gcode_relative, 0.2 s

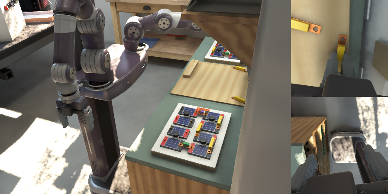R 102 -422 158, 0 1 -100, -99 -17 0, 94. L 652 384 32, 21 7 -98, 96 -21 19, 11. Base. Camera 681 -1011 782, -37 75 -56, 91 40 -7

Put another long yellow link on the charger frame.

T1 G91 G1 X0.4 Y0.0 Z-0.1
T2 G91 G1 X0.5 Y-0.8 Z15.7 A0.0 B0.0 C0.0 S0.0
